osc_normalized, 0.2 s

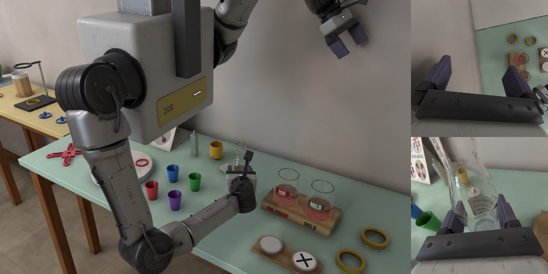R 149 216 105, -50 85 -17, 86 51 -1, 57. L 381 469 509, 67 2 -75, -26 -93 -26, 94. Base. Camera 556 -615 749, -48 73 -48, 84 55 -1

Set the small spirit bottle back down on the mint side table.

[-0.002, 0.003, -0.039, 0.000, 0.000, 0.000, -0.01, 0.000, 0.000, 0.000, 0.000, 0.000, 0.000, -1.00, 0.000, 0.000, 0.000]
